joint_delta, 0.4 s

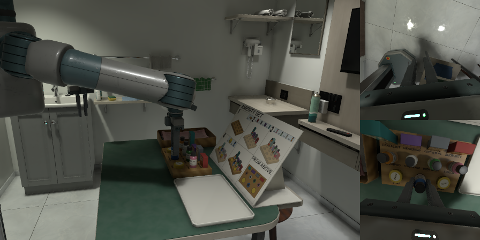R joints 76 39 -93 98 77 -79 83, 607 -208 64, 0 0 -100, -38 -93 0, 35. L joints 64 78 -79 138 -104 84 -27, 380 376 132, 0 0 -100, 100 4 0, 22. Torso joints 787. Base. Camera -17 -1094 525, 57 77 -28, 81 -59 2

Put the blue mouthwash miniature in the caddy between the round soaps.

R494499499495495505498496 B500500500
